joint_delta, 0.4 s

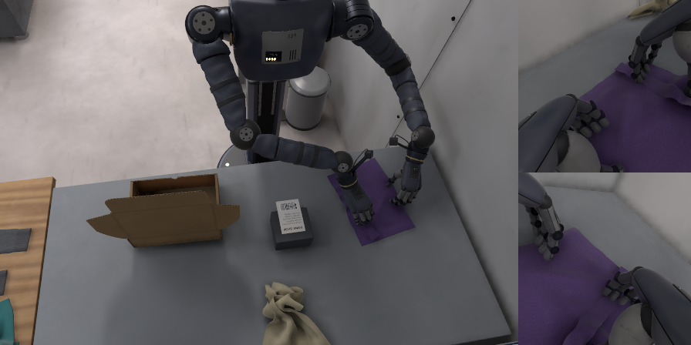R joints 56 -12 -90 60 26 -52 65, 513 233 17, -2 13 -99, 90 43 3, 69, tips 15 4 124, 21 89 125, 5 89 126, -13 90 122, -27 90 109. L joints -9 44 3 99 64 -49 -6, 470 365 18, 3 -29 -96, -99 12 -7, 52, tips 15 -13 124, 21 -80 125, 4 -80 125, -13 -81 121, -27 -83 110. Torso joints 799. Base. Camera 986 -212 1196, -49 9 -87, 14 99 3

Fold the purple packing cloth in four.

R500528504529501499496501t500500500i500500500m500500500r500500500l500502500 L500498499496501504495501t497501500i500500500m500500500r500500500l500500500 B500500500
